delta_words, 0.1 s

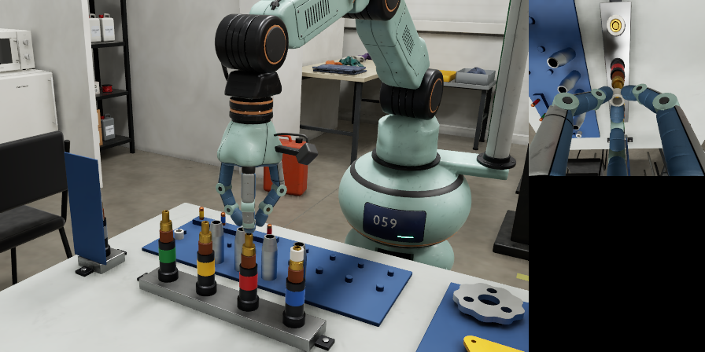R -15 304 705, 0 100 0, -89 0 -46, 14, tips 0 -14 146, 13 7 147, -13 8 146. Base. Camera 469, 1 32 95, 100 -2 0

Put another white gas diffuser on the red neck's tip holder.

R down 1 tipaway 0 close 14t500507497i491494496m509495496 B500500500
